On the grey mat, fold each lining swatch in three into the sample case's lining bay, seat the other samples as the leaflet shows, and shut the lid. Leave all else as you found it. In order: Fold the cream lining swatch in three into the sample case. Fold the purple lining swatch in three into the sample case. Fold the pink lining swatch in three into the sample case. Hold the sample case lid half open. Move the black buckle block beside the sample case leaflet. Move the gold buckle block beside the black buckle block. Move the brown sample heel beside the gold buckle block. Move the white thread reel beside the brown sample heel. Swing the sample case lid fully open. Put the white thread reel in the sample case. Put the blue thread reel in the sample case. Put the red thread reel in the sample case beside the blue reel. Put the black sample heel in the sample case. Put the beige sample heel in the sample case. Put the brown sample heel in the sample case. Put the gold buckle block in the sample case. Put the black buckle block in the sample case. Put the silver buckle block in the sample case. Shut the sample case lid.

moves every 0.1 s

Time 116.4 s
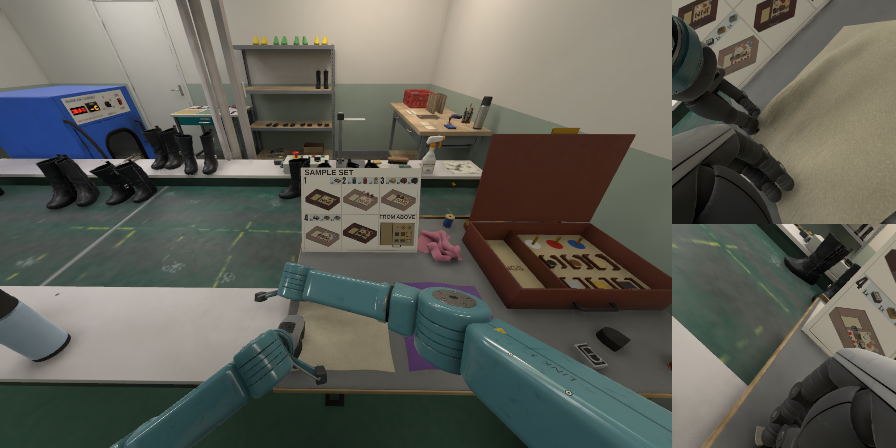C537 R477640350499600501500499600000t511552619i521545621m502559626e543578293 L478641313500600500500500400049t515485625i521421626m504421625e417611250 E500537

Lt501492499i500506499m500503500
L500504501t501486498i500510499m500505499
Lt501483497i500511498m500506499
L500504501t501485497i500509498m500507499
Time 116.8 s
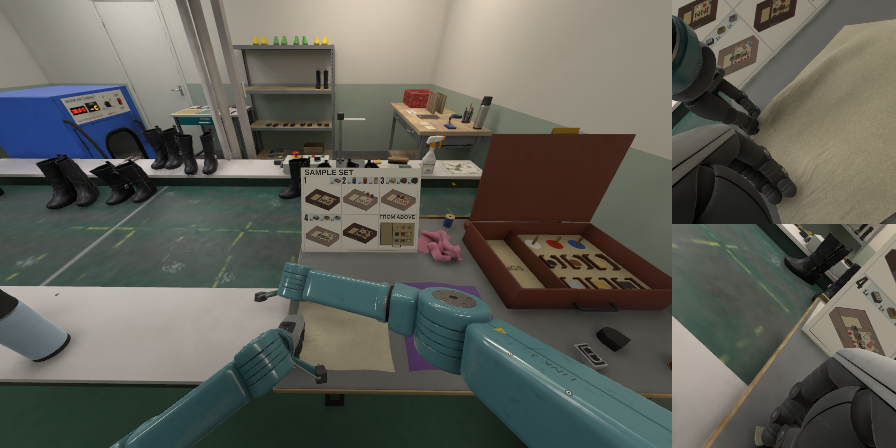C537 R477640350499600501500499600000t511552619i521545621m502559626e543578293 L478641313500600500500500400030t516472623i521431624m504424625e417611250 E500537

L500503501t501489498i500508499m500507499
L500503500i500505500m500507500
L499503500t500495499i500505499m500507499
L499504501t500495499i500504499m500506499
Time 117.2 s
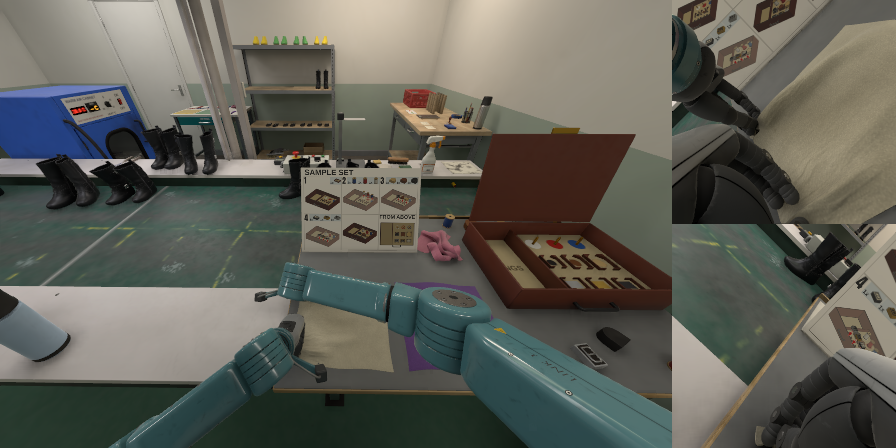C537 R477640350499600501500499600000t511552619i521545621m502559626e543578293 L478641314500600500500500400016t517465621i521439623m504430624e417611250 E500537

Lt500495499i500504499m500506499
L500503501i500503500m500505500
L500503501t499497500m500505500
Lt499497500i500502500m500505500
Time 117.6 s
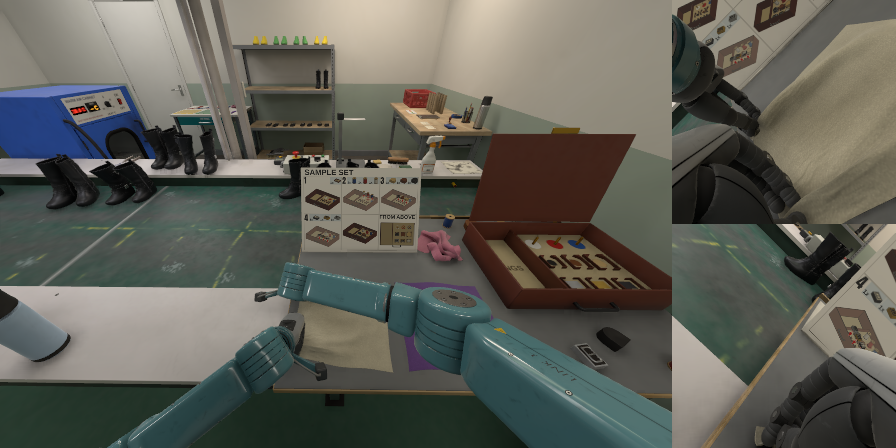C537 R477640350499600501500499600000t511552619i521545621m502559626e543578293 L478641315500600500500500400008t517461621i521442623m504434624e418611251 E500537

L500504500t500497500i500503500m500505500
Lt500497500i500503500m500505500
L500504500t500496499i500504500m500505500
L500505500t500495498i500504499m500505499
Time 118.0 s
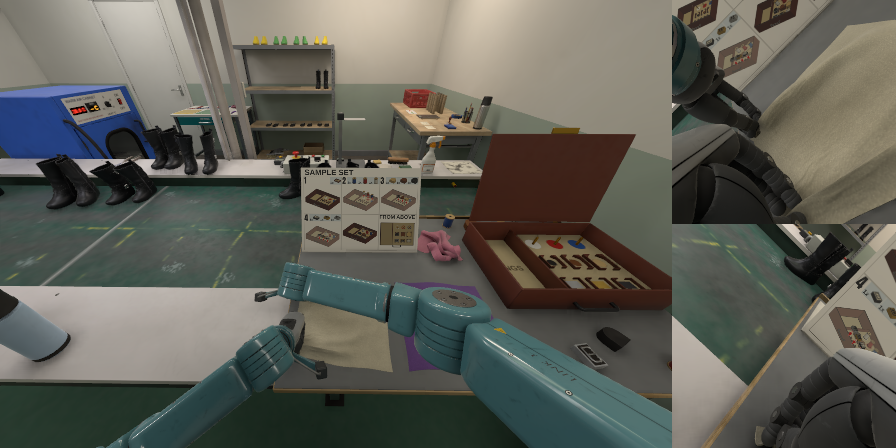C537 R477640350499600501500499600000t511552619i521545621m502559626e543578293 L478641315500600501500501400006t516461622i521444624m504436624e418611251 E500537

L499505500t500494498i500505499m500506499
L499504500
Lt500493498
L500504500
L500504501i500504498m500504499
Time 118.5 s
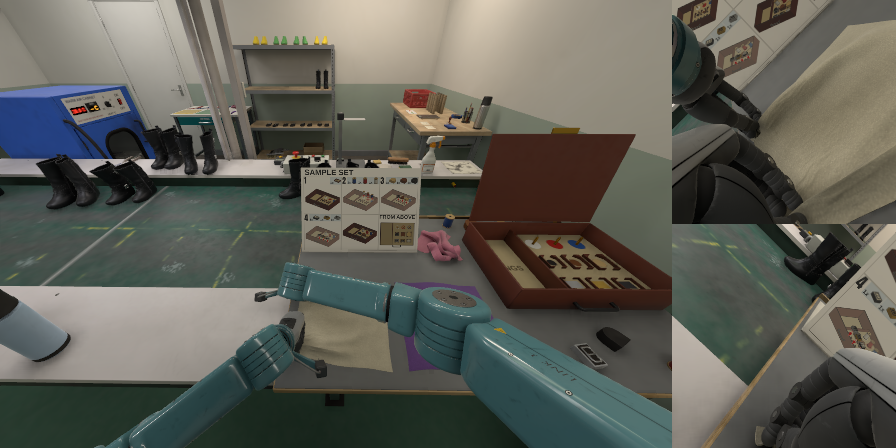C537 R477640350499600501500499600000t511552619i521545621m502559626e543578293 L478641316500600500500500400005t516461622i521445624m504438624e418611252 E500537

Lt500492497
Lm500504499
hold
Lt500492498
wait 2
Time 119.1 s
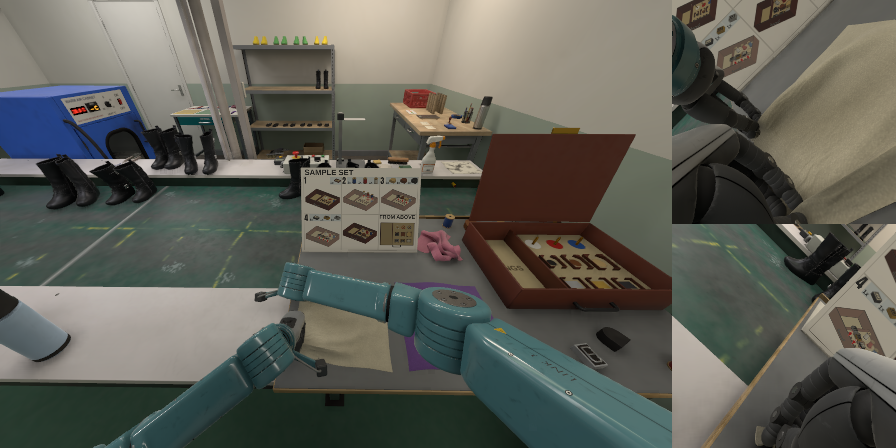C537 R477640350499600501500499600000t511552619i521545621m502559626e543578293 L478641316500600500500500400004t516461622i521444623m504440624e418611252 E500537

Li499505499
Lt500492497i499506498m500502500
hold
Li500507498
hold
Lt501491497
Lm500501500
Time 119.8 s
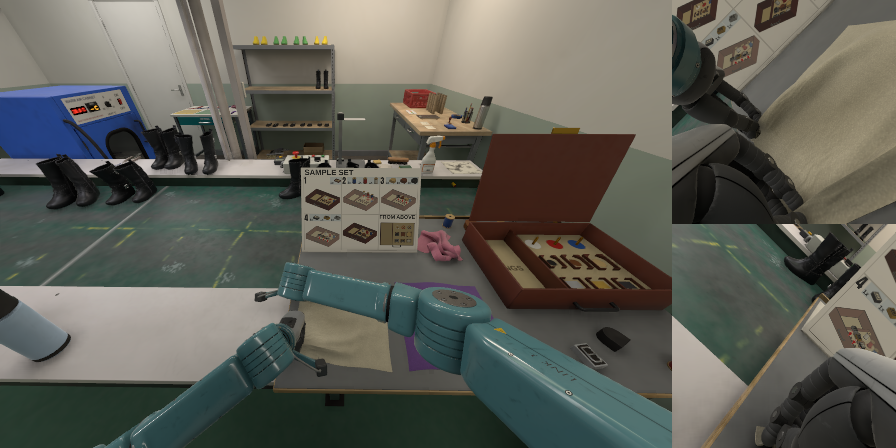C537 R477640350499600501500499600000t511552619i521545621m502559626e543578293 L478641316500600500500500400002t516460622i521445624m504443623e418611252 E500537

Rt507516491i499491495m502486493 Lt501489496i499508497m501502499e496497504
Rt506512494i499493497m502487494 Lt501488496e486489516
Rt506510496i500495498m502488495 Lm500502500e480482526
Rt506509496i500495498m502489495 Le480478530
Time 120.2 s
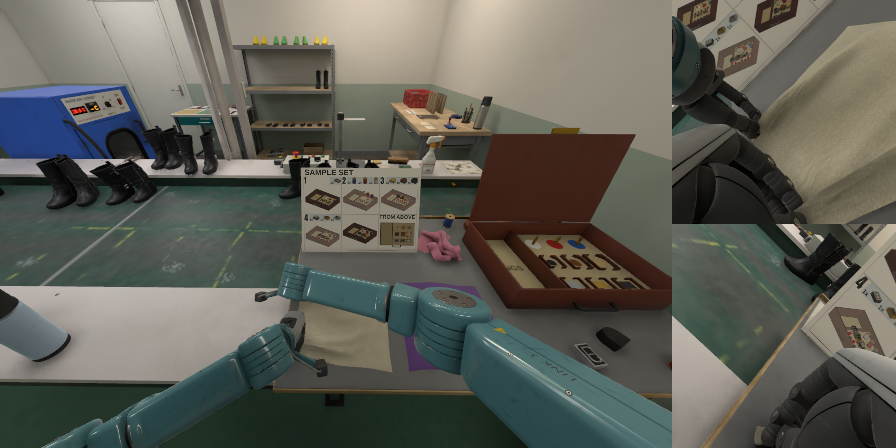C537 R477640350499600501500499600000t512552619i521545622m503559627e543578293 L478641316500600500500500400001t516460622i521444624m504445623e413607258 E500537

Rt506508497i499496498 Li500509497e482475530
Rt505507497 Lt501488496e485474530
Ri500496498m502489495 Le488473529
Rt505506497i500497498 Lt501487495m500502499e491472528
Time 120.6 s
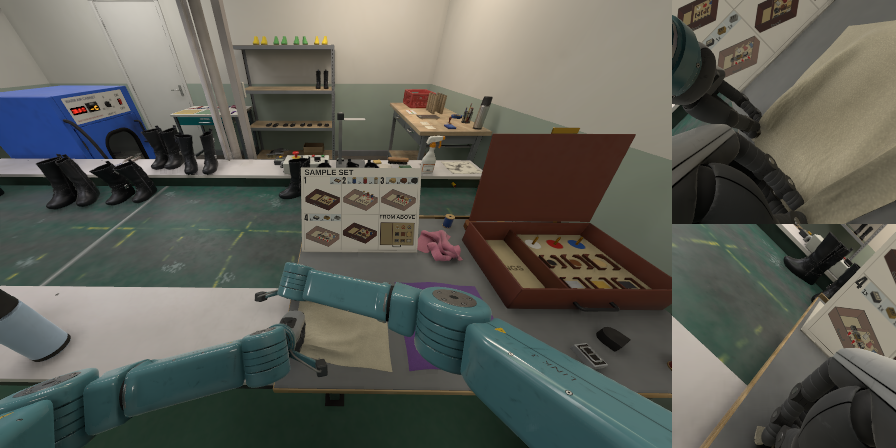C537 R477640351500600501500499600000t512552619i521546622m503559627e543578294 L478641316500600501500501400000t516460623i522445624m504445623e407596271 E500537

Rt505506498 Li499510496e494471527
Ri499497499m501490495 Le497471526
Rt505505498 L499505500e500470526
Ri499497499 Le502469525
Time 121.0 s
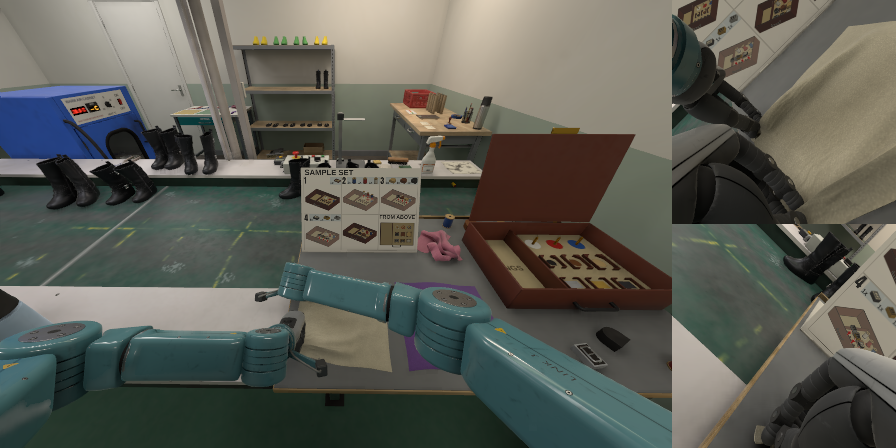C537 R477640351500600501500499600000t512552619i521546622m504559627e543578294 L478641316500600501500501400000t516460623i521445624m504446623e405583282 E500537

Le505469524
Le508468523
Le511468522
R500501501 L499504500e513469520
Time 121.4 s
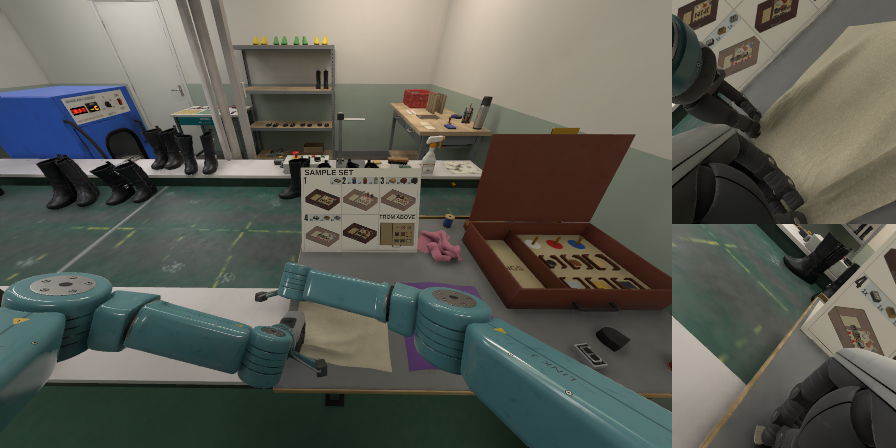C537 R477640351500600501500499600000t512552619i521546622m504559627e543578294 L478641316501600501500501400000t516460623i521445624m504446623e408569292 E500537

R501497502 L499500499e509478513
R502493503 L500494498e504488506
R502488503 L501489498i499509497
R503486502 L503485497
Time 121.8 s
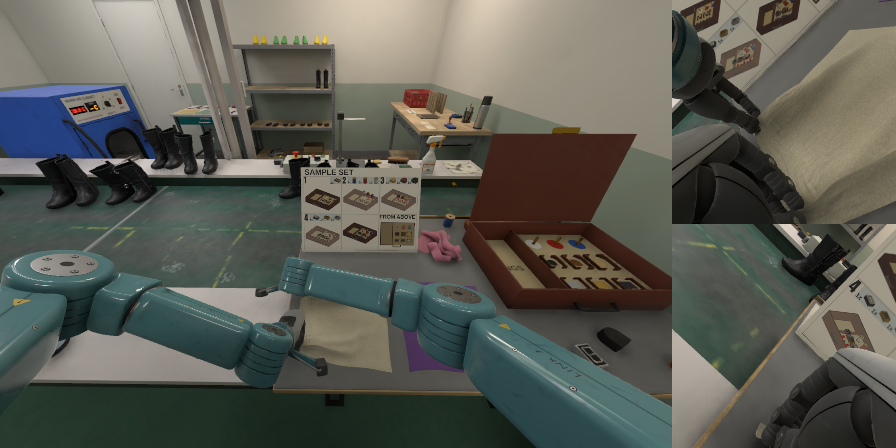C537 R478637351499600501500499600000t512552619i521546622m504559627e544577294 L478638315500600500500500400000t516459622i521445624m504446623e410562295 E500537

R505485502499500499500 L504483498
R506484501 L505482499
R508483500e511489508 L507483500
R509483500e514485510 L509482500
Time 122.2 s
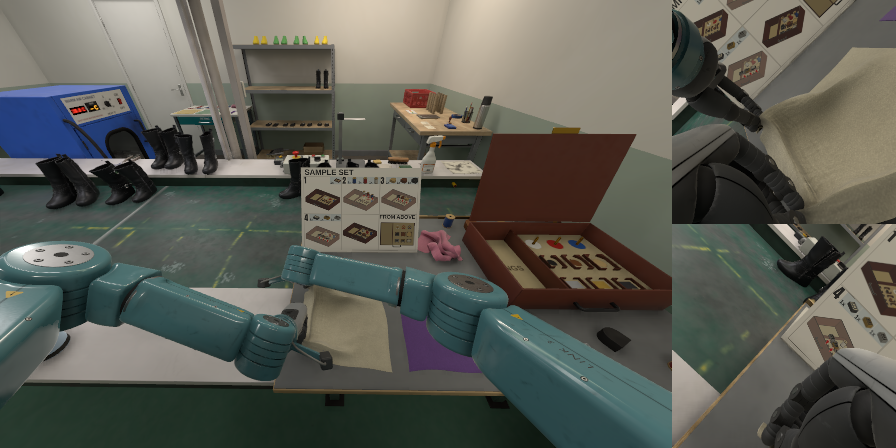C537 R481629351500600500500500600000t512552619i521546622m504559627e548574297 L481630314500600500500500400000t516459622i521446624m504446623e411559297 E500537

R511482500e515487508 L511481500
R513481500e516490506 L513482500
R514481500 L515483500
R515483500 L516483500
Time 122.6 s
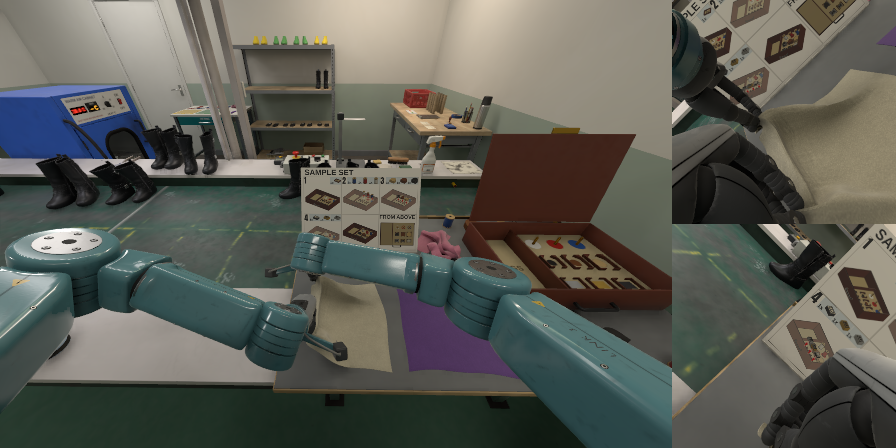C537 R487622351500600500500500600000t512552619i521546622m504559627e555569300 L486622314500600500500500400000t516459622i521446624m504446623e415556299 E500537

R516485500 L516484500e517491507
R517486501 L517486501
R518486501 L518487501
R519487500 L519487500
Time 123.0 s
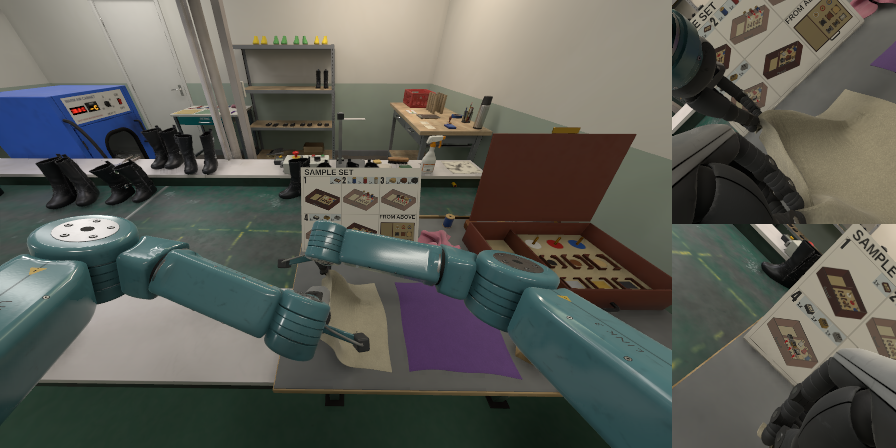C537 R494615352500600500500500600000t512552619i521546622m504559627e562567301 L494616315500600500500500400000t516459622i521446624m504446623e422553302 E500537

R520488500 L520488500
R520489500 L521489500
R521490500 L521490500
R521491500 L521491500e522494503
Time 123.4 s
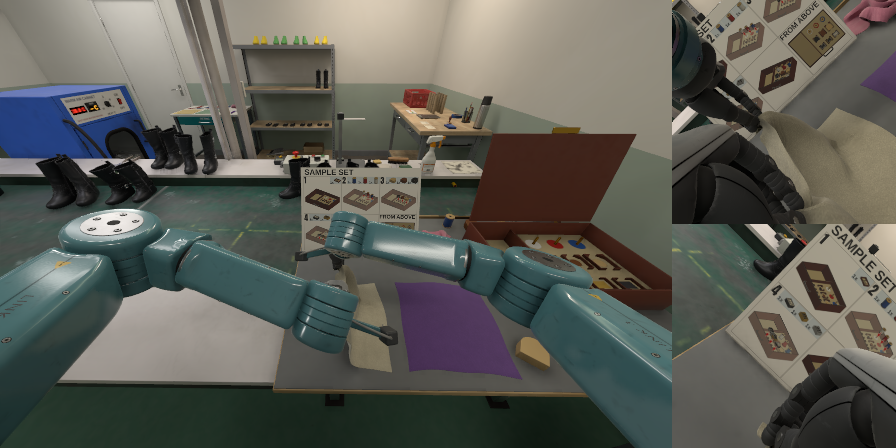C537 R503611352500600500500500600000t512552619i521546622m504559627e571565301 L503611315500600500500500400000t516459622i521446624m504446623e431551304 E500537

R520492500 L520492500
R520493500 L520493500
R519495500 L519495500
R518495500 L518495500
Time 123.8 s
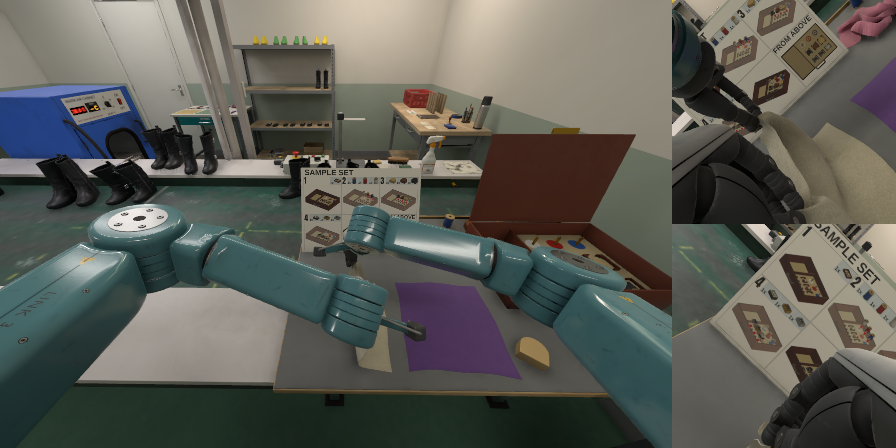C537 R512608352500600500500500600000t512552619i521546622m504559627e579564300 L511609315500600500500500400000t516459622i521446624m504446623e439550305 E500537

R516496500 L516496500
R513497500 L513497500
R507499500 L508499500
R502500500
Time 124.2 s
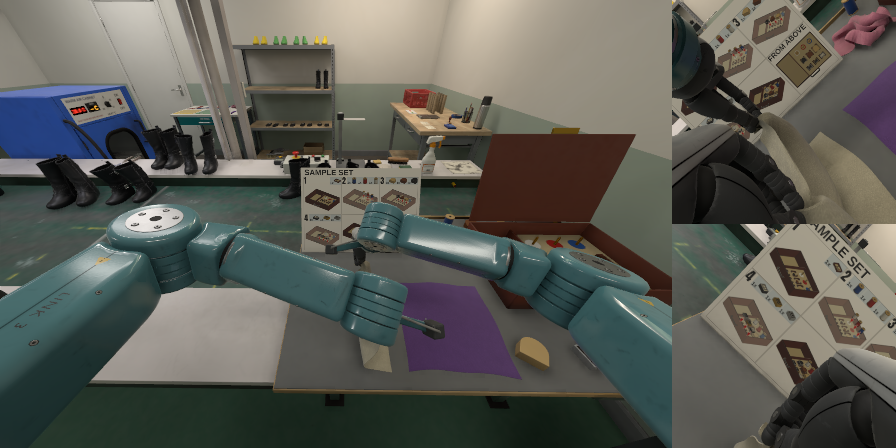C537 R516607352500600500500500600000t512552619i521546622m504559627e584564298 L516608315500600500500500400000t516459622i521446624m504446623e444550305 E500537

hold
L499500500
hold
hold
R503501500 L503501500
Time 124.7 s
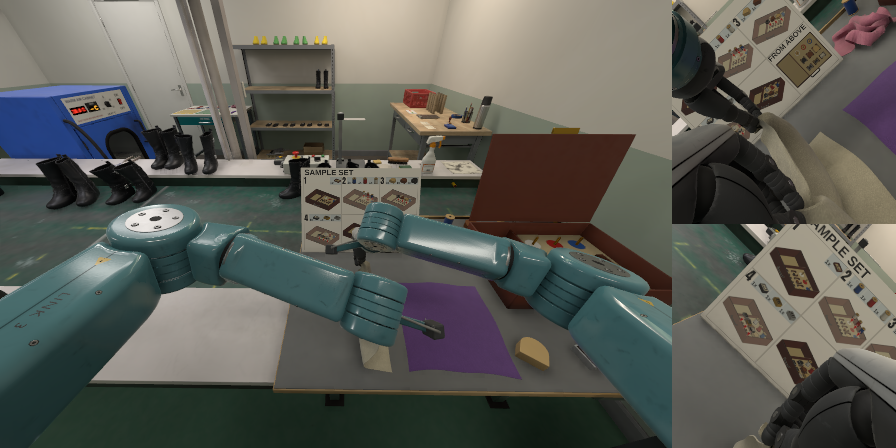C537 R516607352500600500500500600000t512552619i521546622m504559627e584564298 L516608315500600500500500400000t516459622i521446624m504446623e445550305 E500537

R506502500 L506502500
R509504500 L509503500
R509505500 L509504500
R509505500 L509505500
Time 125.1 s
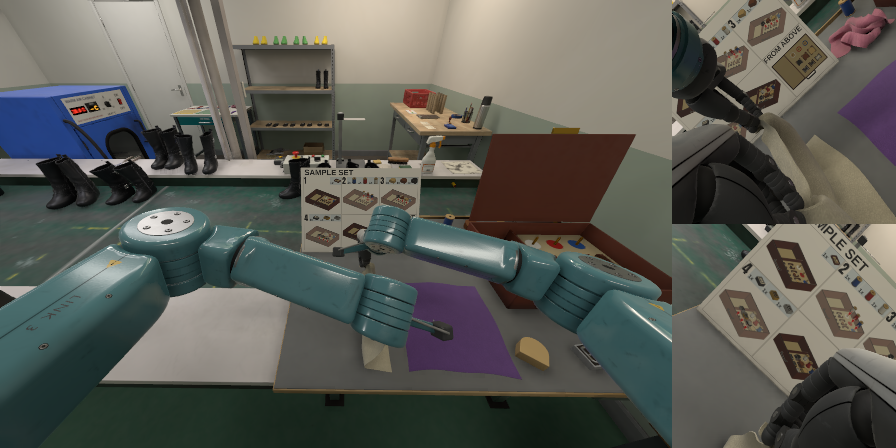C537 R520609352500600500500500600000t512552619i521546622m504559627e587565297 L519609315500600500500500400000t516459622i521446624m504446623e448551304 E500537

R509506500 L510506499
R510508500 L510507500e511512497
R510509500 L509508500e509515497
R509510500 L509509500e509515496
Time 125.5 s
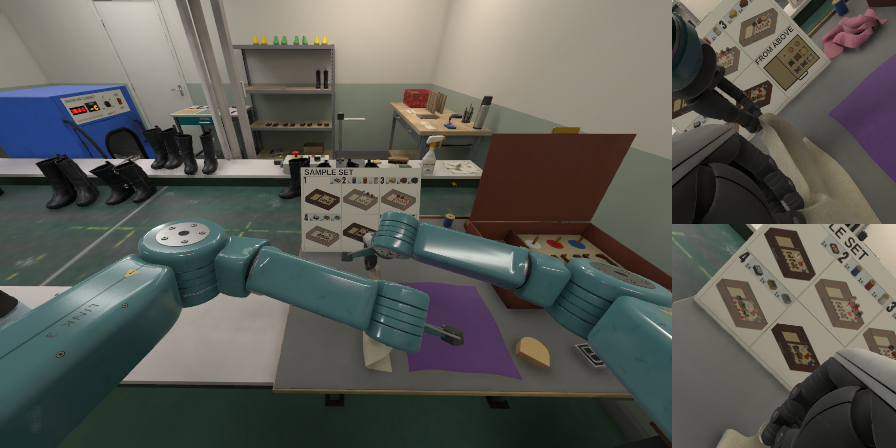C537 R524612351500600500500500600000t512552619i521546622m504559627e590566295 L524612314500600499500499400000t516459622i521446624m504446623e452555303 E500537

R508510500 L509509500e508513496
R508511500 L508510499e509514495
R508513500 L507512500e507515495
R507514500 L506514500e506518494
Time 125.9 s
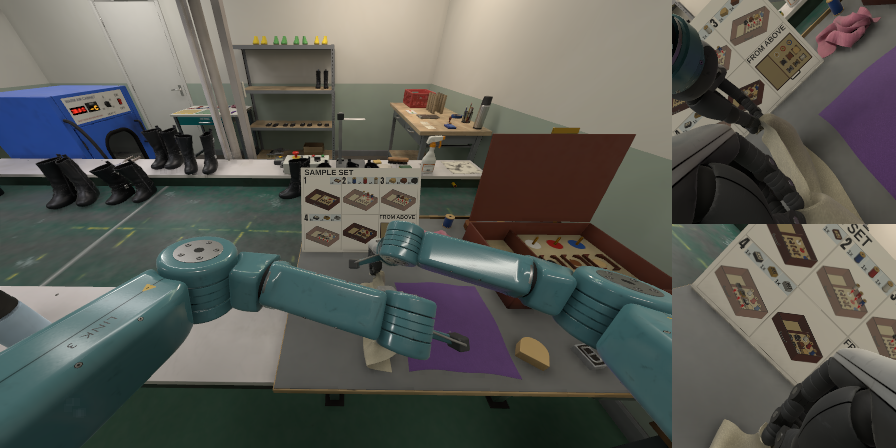C537 R527617352500600500500500600000t512552619i521546622m504559627e593568293 L527617315500600500500500400000t516459622i521446624m504446623e455561301 E500537

R506515500 L506515500e505521493
R505516500501500500500 L505516500501500500500e504523492
R503517500 L504516500e503522491
R501515500 L502515500500500500500e501518492
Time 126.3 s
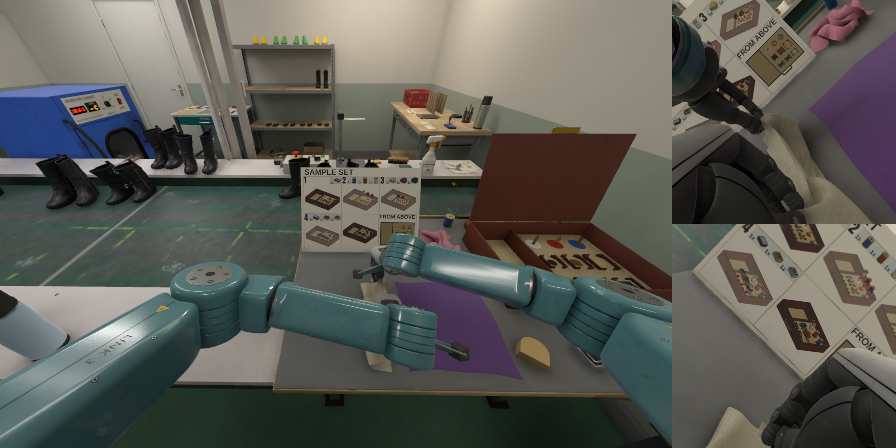C537 R529624352500600500500500600000t512552619i521546622m504559627e594571292 L529624314500600500500500400000t516459622i521446624m504446623e456571298 E500537

R500512500 L499513500e499514494
R499511500 L498511500e497512495
R497510500 L497510500e497512495
R496509500 L496509500e496511495
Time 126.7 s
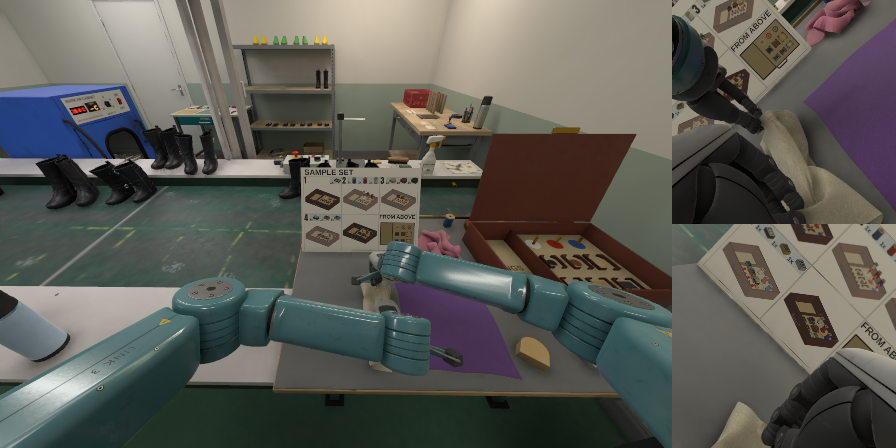C537 R528628352500600500500500600000t512552619i521546622m504559627e593573291 L528629314499600500500500400000t516459622i521446624m504446623e455576295 E500537

R495508499 L495508500e495510496
R495506500 L495506500
R495505500 L495505500
R494504500 L494505500
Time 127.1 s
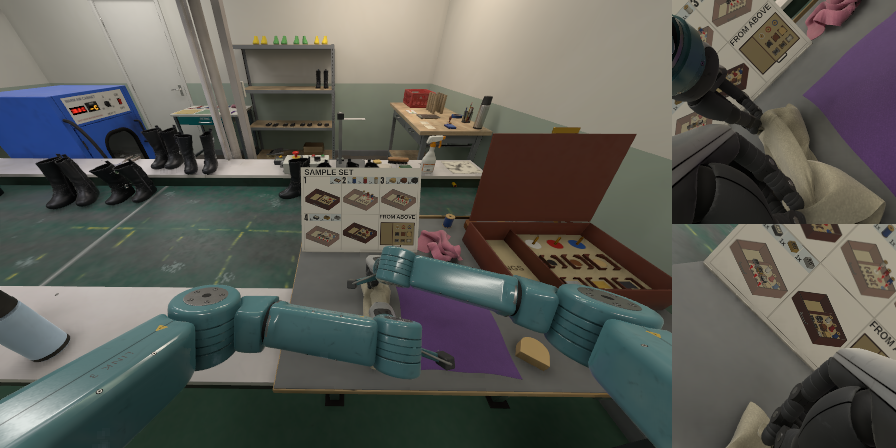C537 R526631351500600500500500600000t512552619i521546622m504559627e591574291 L526631314500600500500500400000t516459622i521446624m504446623e453579294 E500537

R493503500 L493504500
R493502500 L493502500
R495502500 L494501500
R497501500
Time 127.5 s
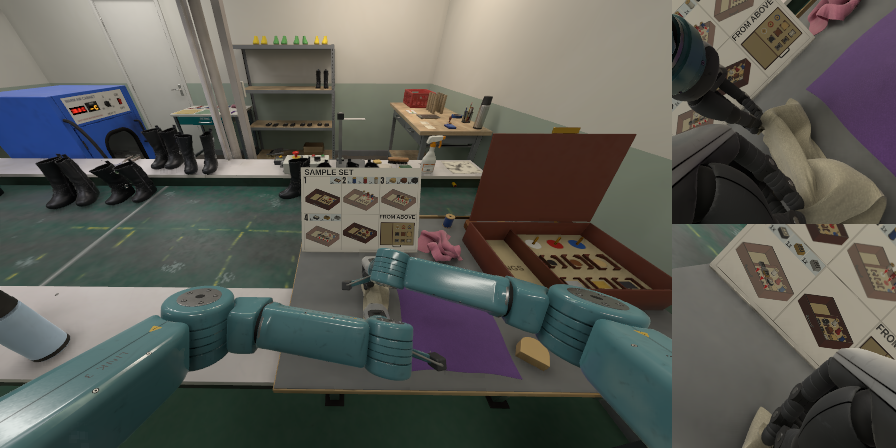C537 R524632351500600500500500600000t512552619i521546622m504559627e589575292 L523632315500600500500500400000t516459622i521446624m504446623e450580294 E500537

hold
hold
hold
R497501500 L497502499
R493503500 L494503499
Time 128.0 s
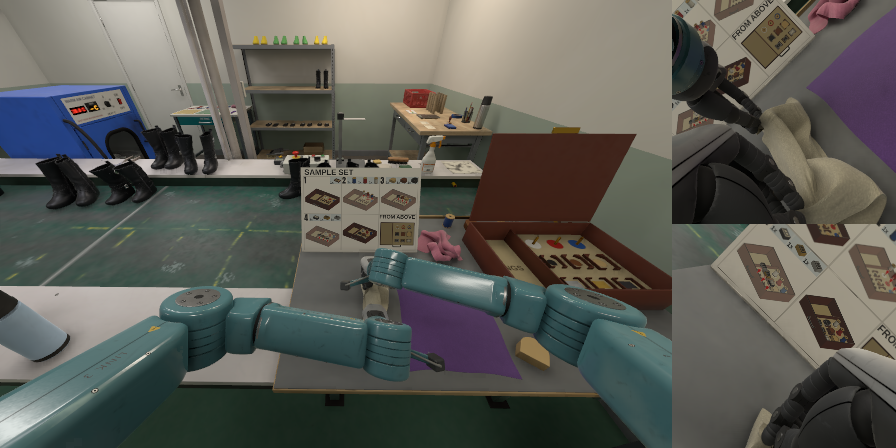C537 R523632351500600500500500600000t512552619i521546622m504559627e588576292 L522632314500600500500500400000t516459622i521446624m504446623e450580294 E500537

R491505501 L492504499
R491506501 L491505500
R492506500 L492507500
R493507500 L493508499
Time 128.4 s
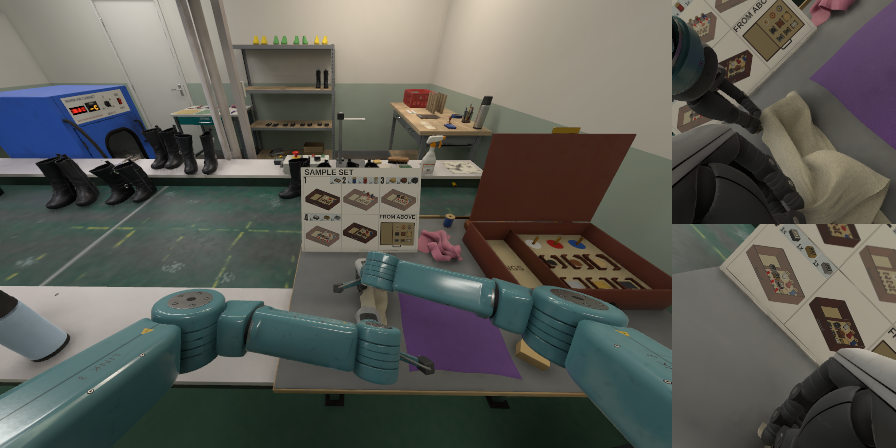C537 R519635352500600500500500600000t512552619i521546622m504559627e584577293 L519635314500600500500500400000t516459622i521446624m504446623e446581294 E500537

R495508500499501501500 L495508499
R497508500 L497507500
R498506500500500500500 L498507500
R499506500 L499506500
